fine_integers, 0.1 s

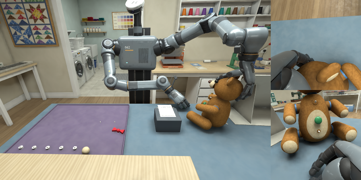R 333 341 15, -20 61 -77, 95 31 0, 0, tips 18 38 123, 24 57 125, 6 44 75, -13 40 66. L 501 464 216, -39 -42 -82, -55 -61 57, 96, tips 18 12 121, 29 -106 122, 6 -107 123, -17 -97 121. Base. Camera 1102 101 469, -90 -11 -42, -11 99 -2
33276,34076,1525,-14789,-20451,-5389,0,1756,3752,12324,2439,5713,12502,560,4390,7467,-1312,4037,6631,50087,46387,21647,23931,-9184,-3035,9600,1813,1247,12139,2907,-10570,12223,560,-10749,12332,-1709,-9713,12143,0,0,0

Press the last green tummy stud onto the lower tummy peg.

33339,34168,1407,-14815,-20453,-5352,0,1656,4152,12324,2339,5213,12502,560,4394,7484,-1319,4038,6648,50208,46569,21728,23929,-9183,-3036,8757,1714,-3353,12139,2607,-6570,12423,560,-8078,12397,-1607,-8991,12218,-6,0,2
